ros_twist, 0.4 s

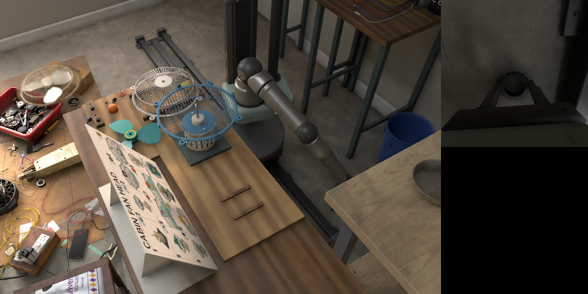R 446 367 14, 0 0 -100, 34 -94 0, 60. Base. Camera 1408 -410 1797, -64 12 -76, 23 97 -4

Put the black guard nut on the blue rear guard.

twist: {linear: {x: 0.001, y: 0.001, z: 0.068}, angular: {x: 0.00, y: 0.00, z: 0.00}}
gripper: {position: 0.050}
cmd_vel: {linear: {x: 0.000, y: 0.000}, angular: {z: 0.000}}
